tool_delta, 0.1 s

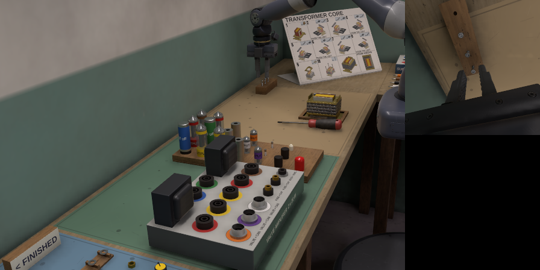R 209 453 1750, 0 100 0, 89 0 -46, 25. Base. Camera 1329, -2 37 93, 100 7 0

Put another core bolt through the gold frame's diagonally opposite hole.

R500500513 B500500500
